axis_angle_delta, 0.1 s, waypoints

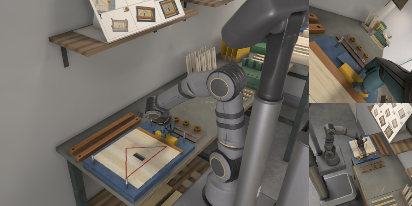R 379 -87 43, -1 5 -100, 6 -100 -5, 10, tips 13 23 104, 13 52 105, 6 38 53. Base. Camera -221 674 807, 56 -64 -53, -75 -66 -1

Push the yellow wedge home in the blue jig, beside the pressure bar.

position: 2.1 0.1 0.0; rotation: -0.88 -0.44 0.16 0.4; gripper: 0.0; thumb: 0.1 1.2 -0.3; index: 0.2 -1.1 -0.4; middle: 0.0 0.0 0.0
base: 0.0 0.1 0.0
